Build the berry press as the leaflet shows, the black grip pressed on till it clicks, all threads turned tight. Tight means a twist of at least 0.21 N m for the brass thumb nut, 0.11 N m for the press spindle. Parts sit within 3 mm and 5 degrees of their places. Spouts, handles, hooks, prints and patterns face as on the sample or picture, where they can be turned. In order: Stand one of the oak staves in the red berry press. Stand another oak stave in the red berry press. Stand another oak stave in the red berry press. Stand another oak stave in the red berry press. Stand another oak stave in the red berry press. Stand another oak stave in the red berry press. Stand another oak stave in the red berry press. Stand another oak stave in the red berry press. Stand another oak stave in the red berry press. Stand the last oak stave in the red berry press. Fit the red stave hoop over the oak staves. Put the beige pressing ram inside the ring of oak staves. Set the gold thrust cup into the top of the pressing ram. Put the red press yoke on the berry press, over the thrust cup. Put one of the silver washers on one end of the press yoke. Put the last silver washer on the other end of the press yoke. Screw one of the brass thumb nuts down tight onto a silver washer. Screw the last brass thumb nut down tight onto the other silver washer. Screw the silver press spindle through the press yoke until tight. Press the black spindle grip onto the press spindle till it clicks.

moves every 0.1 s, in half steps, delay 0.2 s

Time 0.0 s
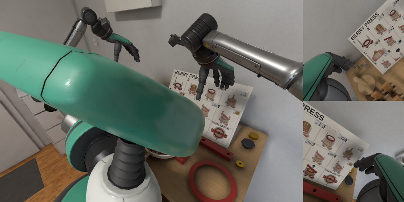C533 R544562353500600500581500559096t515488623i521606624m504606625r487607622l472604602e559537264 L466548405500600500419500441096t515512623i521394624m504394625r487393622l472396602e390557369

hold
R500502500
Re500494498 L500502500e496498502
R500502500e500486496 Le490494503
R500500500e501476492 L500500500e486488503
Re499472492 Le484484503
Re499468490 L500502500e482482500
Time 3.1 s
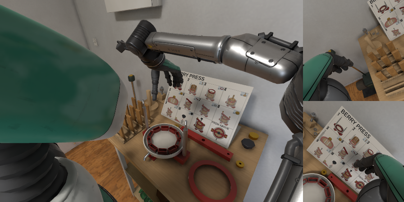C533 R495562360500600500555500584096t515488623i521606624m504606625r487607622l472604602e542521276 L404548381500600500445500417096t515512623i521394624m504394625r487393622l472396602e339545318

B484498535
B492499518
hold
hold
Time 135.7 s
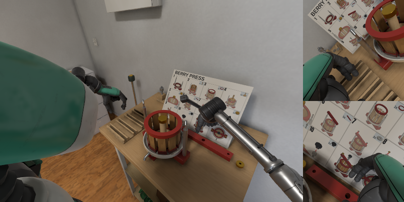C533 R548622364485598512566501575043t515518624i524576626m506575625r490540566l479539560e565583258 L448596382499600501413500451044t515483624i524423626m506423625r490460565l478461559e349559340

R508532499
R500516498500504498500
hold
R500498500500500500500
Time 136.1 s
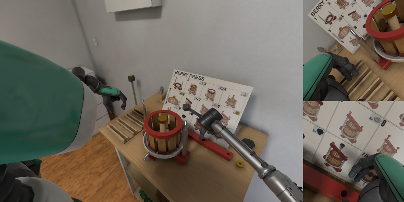C533 R551630364487598512572500570043t515518624i524576625m506575625r490540566l479539560e564585258 L448596382499600501413500451044t515483624i524423626m506423625r490460565l478461559e349559340

hold
hold
hold
R500502500
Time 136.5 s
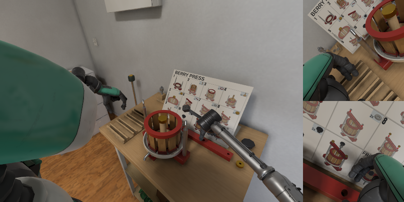C533 R551630364488598512572500570043t515518624i524576626m506575625r490540566l479539560e564585258 L448596382499600501413500451044t515483624i524423626m506423625r490460565l478461559e349559340

R500514500
R500528500
R500540500
R500544500t500503500i500497500m500497500
R500536500t500505500i500495500m500495500
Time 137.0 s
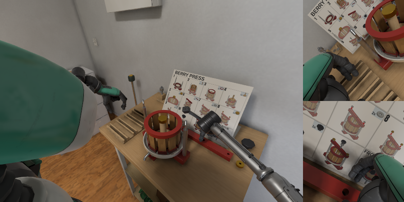C533 R551634364488598512572500570043t515518624i524576626m506575625r490540566l479539560e563587258 L448596382499600501413500451044t515483624i524423626m506423625r490460565l478461559e349559340

R500524500t500505500i500495500m500495500
R500512500t500505500i500495500m500495500
Rt500504500i500495500m500495500
R500500500t500499500i500495500m500495500
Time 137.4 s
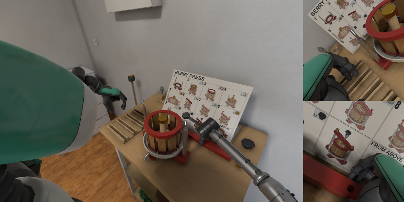C533 R551641364488598512572500570034t515522624i524571626m506570625r490540566l479539560e562589258 L448596382499600501413500451044t515483624i524423626m506423625r490460565l478461559e349559340

Rt500505499i500497499m500497499
Rt501517496i499493498m500493497r500500498l500500498
Rt502527492i498489496m499489495r500500497l500500497
Rt503529491i498487496m499487495r500500497l501500497
Rt503529491i499486496m499486495r500500497l501501497
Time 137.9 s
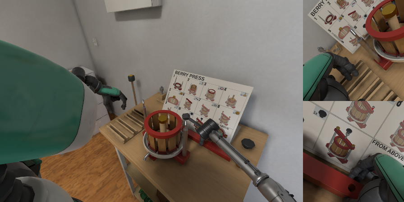C533 R551641364488598512572500570029t515524624i523568625m506568625r490540564l479539558e562589258 L448596382499600501413500451044t515483624i524423626m506423625r490460565l478461559e349559340

Ri499486496r500500497
Rr500500497l500500498
Rr500500497l500500498
hold
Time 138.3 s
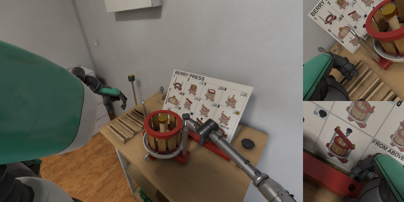C533 R551641364488598512572500570028t515524624i524568625m506568625r490540561l479540555e562589258 L448596382499600501413500451044t515483624i524423626m506423625r490460565l478461559e349559340

R500494500r500501497l500501498
R500476500
R498450500
R489414507r499501499l500501499e507468511
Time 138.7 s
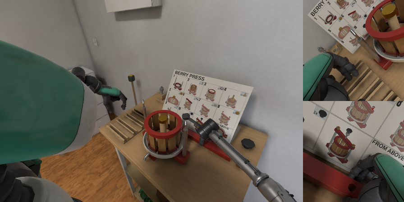C533 R551640364488599512572501570028t515524624i524568625m506568625r491540558l479540552e562589258 L448596382499600501413500451044t515483624i524423626m506423625r490460565l478461559e349559340

R479390514e504462524
R464384523e496462540
R453390526r500501499l500501499e490466547
R448392525500498500500e485464551
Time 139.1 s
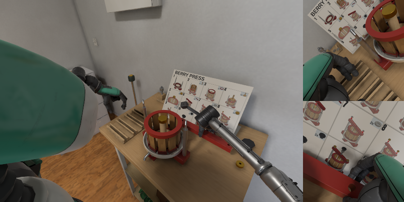C533 R547621366488598513572500569028t515524624i524568625m506568625r490541557l478541552e563582262 L448596382499600501413500451044t515483624i524423626m506423625r490460565l478461559e349559340

R446392521e483462551
R443394513500498500500e482460549
R441394505500498500500e480458544
R434398496e480458540
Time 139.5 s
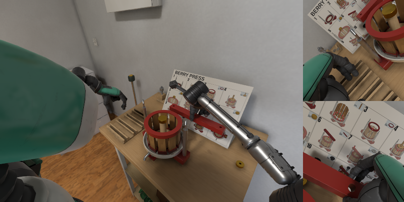C533 R536601371488598512571500570028t515524624i524568625m506568625r490542556l478542551e560575272 L448596382499600501413500451044t515483624i524423626m506423625r490460565l478461559e349559340

R427408487500498500500e478460538
R413426480e474466540
R404442475e470470539
R404464473e469480537
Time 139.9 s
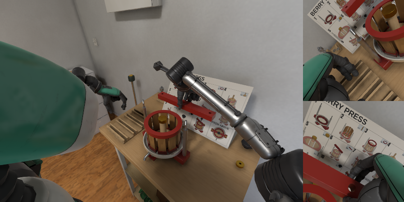C533 R522583369488598512570500571028t515524624i524568625m506568625r490542556l478542551e555567280 L448596382499600501413500451044t515483624i524423626m506423625r490460565l478461559e349559340

R418478477e471486532
R441492483e480488520
R463500487e491488509
R483502492e498492504
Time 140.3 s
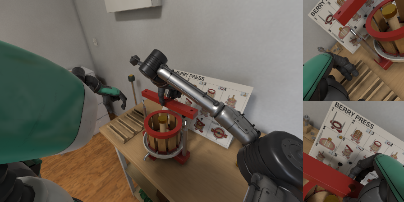C533 R505578365488598512570500571028t515524624i524568625m506568625r490542556l478542551e550564286 L448596382499600501413500451044t515483624i524423626m506423625r490460565l478461559e349559340

Re500496500 Le500494498
hold
hold
hold
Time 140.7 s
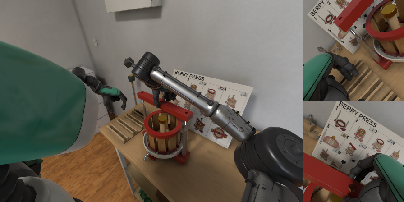C533 R503579364488598512570500571028t515524624i524568625m506568625r490542556l478542551e550563287 L448595382499600501413500451044t515483624i524423626m506423625r490460565l478461559e349558340

hold
R500500500
R500506500
R500508498500498502500
R500508498502498502500
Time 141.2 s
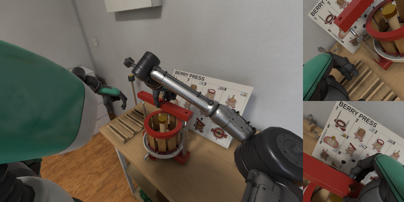C533 R503580364488599512570500571028t515524624i524568625m506568625r490542556l478542551e550563287 L448596382499600501413500451044t515483624i524423626m506423625r490460565l478461559e349558340

R500508498502500502500
R500508498
R500506498
R500506498
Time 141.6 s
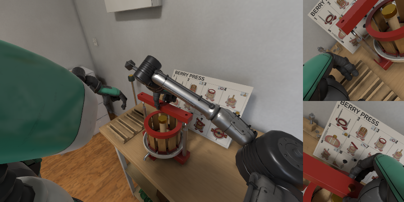C533 R503582364486598513570501571028t515524624i524568625m506568625r490542556l478542551e550565286 L448596382499600501413500451044t515483624i524423626m506423625r490460565l478461559e349558340

R500506498
R498506498
R498506498
R498508498
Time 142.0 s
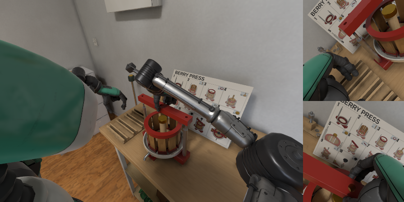C533 R503584364486598513570500571028t515524624i524568625m506568625r490542556l478542551e551566285 L448596382499600501413500451044t515483624i524423626m506423625r490460565l478461559e349558340

R500508498
R500506498
R500504498
R500506498
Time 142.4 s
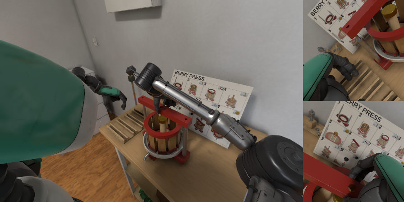C533 R503587364486598513570501571028t515524624i524568625m506568625r490542556l478542551e551568285 L448596382499600501413500451044t515483624i524423626m506423625r490460565l478461559e349558340

R500506500
hold
R500498498
hold
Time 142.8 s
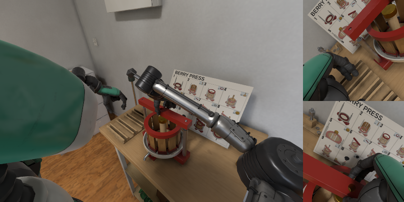C533 R503589364486598513570500571028t515524624i524568625m506568625r490542556l478542551e551569285 L448596382499600501413500451044t515483624i524423626m506423625r490460565l478461559e349558340

R500496498
hold
hold
hold
R498494498
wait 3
R500504498
R500514498
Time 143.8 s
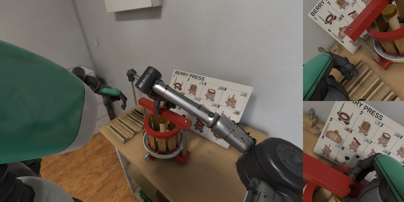C533 R503589364486598513570500571028t515524624i524568625m506568625r490542556l478542551e551569285 L448596382499600501413500451044t515483624i524423626m506423625r490460565l478461559e349558340

R502520498500498502500
R500520498t503522494i498489498m500489496r500501500
R500514498500500500500t501508499i499496500m500496499
Rt500499500i500501500m500501500r500499500
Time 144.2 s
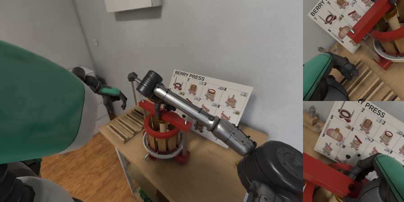C533 R503593364485598513569501572029t515524624i523568626m506568625r490542556l478542551e552571284 L448596382499600501413500451044t515483624i524423626m506423625r490460565l478461559e349558340

Rt500499500r500499500
R500502500t500499500i500502500m500502500
Rt500498500i500502500m500502500
Rt500495500i500506500m500506500r500500501l500499501
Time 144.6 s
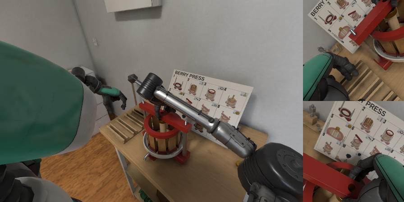C533 R503593364486598513570501572033t515521625i524570626m506570626r490542556l478542551e552571284 L448596382499600501413500451044t515483624i524423626m506423625r490460565l478461559e349558340

Rt500494500m500507500r500499504l501497503
Rt500497500i500504500m500505500l500499504
Rr500499507l501498504
R500496498l500499505
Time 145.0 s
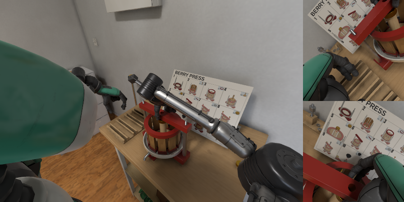C533 R503594364486598512570501572044t515517625i524575626m506577626r490541560l478540554e552571284 L448596382499600501413500451044t515483624i524423626m506423625r490460565l478461559e349558340

R500482498r500500504
R502462500r500500502e500476504
R510444499r500500502l501500502
R518436498
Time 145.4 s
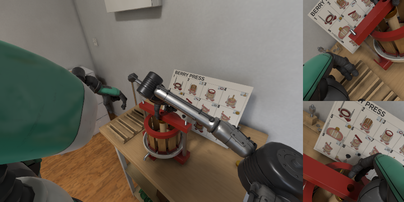C533 R503590364486598513570501572044t515517625i524576626m506577626r490540565l478539558e552569284 L448596382499600501413500451044t515483624i524423626m506423625r490460565l478461559e349558340

R512440497
R498452500
R486476501
R486498501
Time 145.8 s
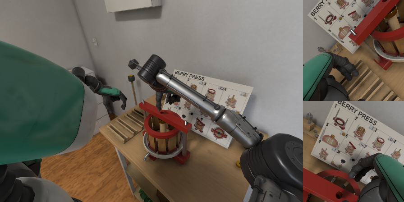C533 R504578364486598513570501572044t515517625i524576626m506577626r490540566l479539560e551564285 L448596382499600501413500451044t515483624i524423626m506423625r490460565l478461559e349558340

R490506501
R496504500
hold
hold
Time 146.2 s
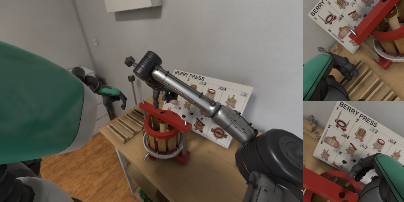C533 R503579364486598512570501572044t515517625i524576626m506577626r490540566l479539560e550564286 L448596382499600501413500451044t515483624i524423626m506423625r490460565l478461559e349558340

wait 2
B502505496
B506515489
B511527480
B516537473
B520546467
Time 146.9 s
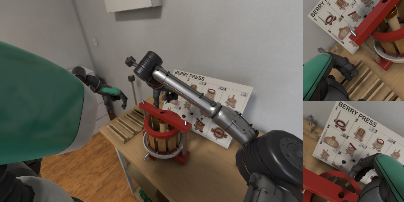C533 R503578365486598513572501570044t515517625i524576626m506577626r490540566l479539560e548564287 L449595385499600502411500454044t515483624i524423626m506423625r490460565l478461559e348558346

B523554461
B525559456
B527562453
B528564453
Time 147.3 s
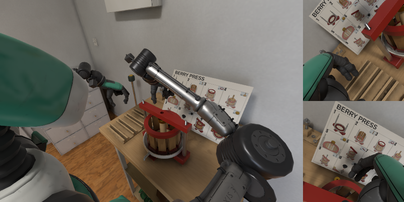C533 R501579377488598514579501562044t515517625i524576626m506577626r490540566l479539560e538564294 L450596402499600501407500463044t515483624i524423626m506423625r490460565l478461559e345558374

B528564453
B527562454
B525558457
B522552462
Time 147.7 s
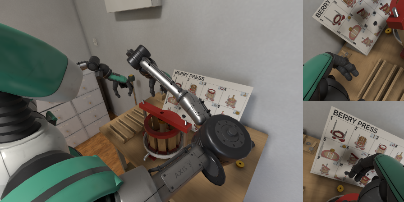C533 R501579389490598516585501552044t515517625i524576626m506577626r490540566l479539560e526564303 L452596420500600501403500474044t515483624i524423626m506423625r490460565l478461559e346558408

B519544468
B515534475
B510524482
B505512491
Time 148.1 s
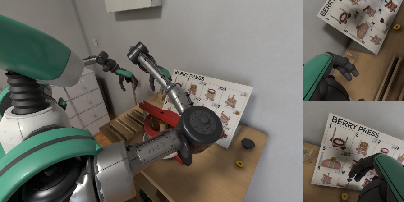C533 R502579400491598516590501543044t515517625i524576626m506577626r490540566l479539560e519564311 L457596436500600501401500485044t515483624i524423626m506423625r490460565l478461559e350558432

hold
L501496494
hold
hold
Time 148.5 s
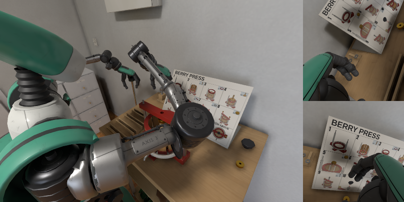C533 R503579401492598517591501541044t515517625i524576626m506577626r490540566l479539560e518564312 L459596438500600501401500487044t515483624i524423626m506423625r490460565l478461559e351558436

hold
hold
hold
hold
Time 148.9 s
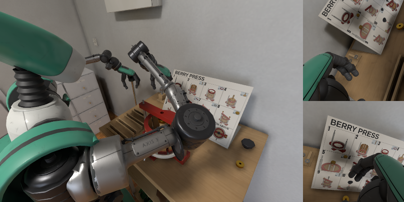C533 R503579402492598517591501541044t515517625i524576626m506577626r490540566l479539560e518564312 L459596439500600501401500487044t515483624i524423626m506423625r490460565l478461559e351558436

Lt499501500i499498500m500501500
Lt500508501i498490501m500511495
Lt500519501i495480500m499528476
Lt500525499i494476498m500528461
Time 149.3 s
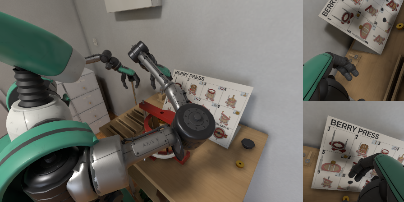C533 R503579402492598517591501541044t515517625i524576626m506577626r490540566l479539560e518564312 L459596439500600501401500487045t515483624i524422626m506424625r490460565l478461559e351558436

Lt500521498i494482497m502518460
Lm501506478
Li498497499m500503491
Lm500501495
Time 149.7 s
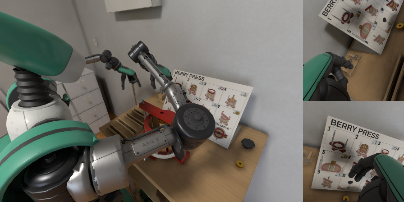C533 R503579402492598517591501541044t515517625i524576626m506577626r490540566l479539560e518564312 L459596439500600501401500487069t515510624i517395624m506455582r490460565l478461559e351558436

Lt500497501i499501500m500500496
R509494489 L508498503t500490501i499506501
R524486474500498500500 L521496508504498500500t500485501i500511502
R547480452498494498500 L541498516508496501500t500488499i500514500
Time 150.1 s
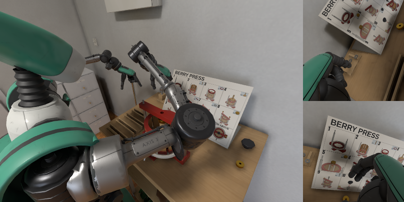C533 R503578401492598517591501541044t515517625i524576626m506577626r490540566l479539560e518564311 L459596439500600501401500487066t515508624i515397624m506457575r490460565l478461559e351558436

R566478434496490498500 L558502523510494503500t500491494i500513493
R575476420494488495500 L570508526512494503500t500490488i500512488
R580476415494486495500e517496405 L578514527516492503500t501490484i501511484
R580476415492486495500e511494405 L580520525520490504500t501491488i501510489
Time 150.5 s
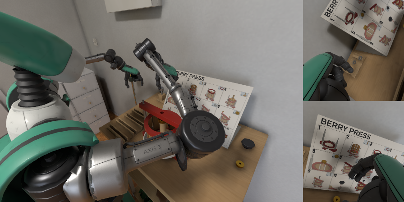C533 R513575391492599515589500545044t515517625i524576626m506577626r490540566l479539560e522564298 L468596443498600506401499484043t515493621i515414621m506457575r490460565l478461559e362556440

R580476415492484495500e504494408 L581526519520490504500t501489493i501510494
R578482415492484495500 L577538515520490504500t500498499i500499500
R580490415494484495500 L573550513520490504500t500492498i501506498m500500497r500500499l501500499
R582498415493484493500 L569554518522490502500t500498500i500504500m500500499r500500501l501500501e581502493
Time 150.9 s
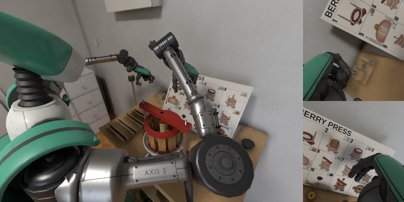C533 R531570371494599509583500556044t515517625i524576626m506577626r490540566l479539560e523563279 L485602448493598520403498477023t516480607i516427608m506457575r490460565l478461559e380555441

R582502415493484493500 L564554528522490502500t501497499
R582504417492484495500 L559552537522490502500i500501501m500500501l500500501
R582504417494486495500 L557554541520490504500i500502499
R577506423494488495500 L554558543520490504500t500494498i501508497m500500498r500500498l500500498
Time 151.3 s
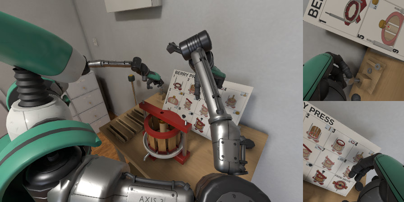C533 R546570356497600504577499564044t515517625i524576626m506577626r490540566l479539560e520565263 L497611453490594532404499471018t517477606i517431608m506457573r490460566l479461560e396557439

R568508432496490496500 L551560541518490504500t500499500i500500501m500500501r499500500l500500499
R553510449496492498500 L543564536516492501500i500498501l500500501
R535508465 L535568533516492501500r500500501l500500501
R518504482498498498500 L524564524512494501500e546530476
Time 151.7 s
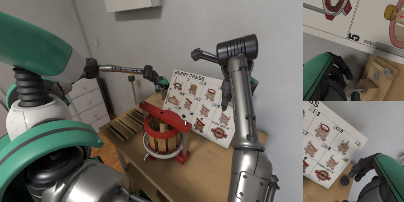C533 R562572340500600500571500570044t515517625i524576626m506577626r490540566l479539560e517565254 L509624463484589543407501464015t517474606i517432608m506457574r490460566l479461559e410563435

L515556515
L507542509
R498500500500500500500 L502530504
L500516502
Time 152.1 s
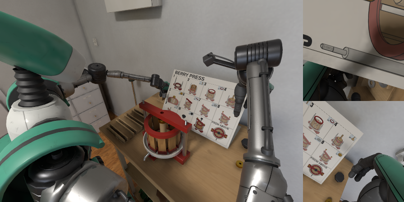C533 R564572337500600500570500571044t515517625i524576626m506577626r490540566l479539560e517565253 L513634466482586547408502462016t517475606i517431608m506457575r490460566l479461560e417568431

hold
hold
hold
hold
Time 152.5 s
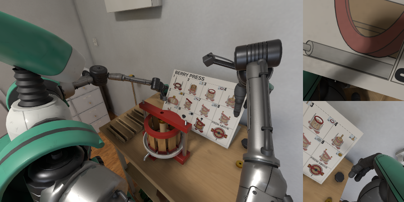C533 R564572337500600500570500571044t515517625i524576626m506577626r490540566l479539560e516565253 L513637467483586548407502462016t517475606i517431608m506457575r490460566l479461560e417569430

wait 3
L502500504502512500500
L501502506502524500500
L500504504502520500500
hold
